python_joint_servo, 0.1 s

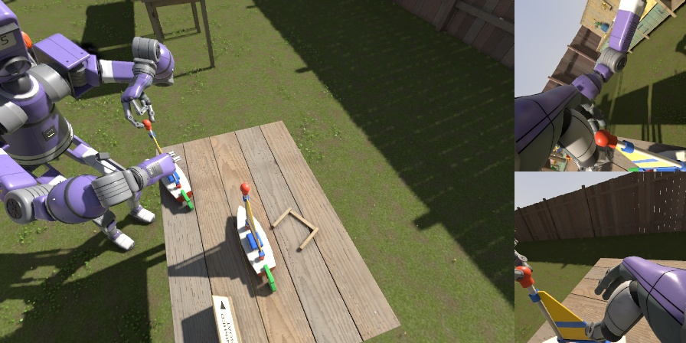R joints 103 14 -37 59 97 -85 -2, 595 22 207, -51 50 -70, 64 77 8, 45, tips 15 17 124, 24 76 126, 6 77 125, -10 40 66. L joints 96 46 -28 114 100 -79 -42, 493 98 277, 40 -27 -88, 11 96 -24, 31, tips 15 -24 124, 24 -69 125, 6 -70 126, -10 -42 61. Torso joints 307. Base. Camera 1090 -319 812, -27 56 -79, 91 42 -1
right.servo_j([1.799, 0.251, -0.643, 1.034, 1.687, -1.485, -0.032])
right.gripper.move(0.045)
right.move_thumb(0.015, 0.017, 0.124)
right.move_index(0.024, 0.076, 0.126)
right.move_middle(0.006, 0.077, 0.125)
right.move_ring(-0.010, 0.040, 0.066)
left.servo_j([1.677, 0.794, -0.490, 1.987, 1.742, -1.387, -0.730])
left.gripper.move(0.031)
left.move_thumb(0.015, -0.024, 0.124)
left.move_index(0.024, -0.069, 0.125)
left.move_middle(0.006, -0.070, 0.126)
left.move_ring(-0.010, -0.042, 0.061)
torso.move(0.307)
base.move(0.000, 0.000, 0.000)

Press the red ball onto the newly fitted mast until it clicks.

right.move_index(0.024, 0.077, 0.125)
left.servo_j([1.686, 0.792, -0.490, 1.983, 1.745, -1.391, -0.726])
left.gripper.move(0.032)
left.move_thumb(0.015, -0.023, 0.124)
left.move_middle(0.007, -0.070, 0.126)
left.move_ring(-0.010, -0.041, 0.065)
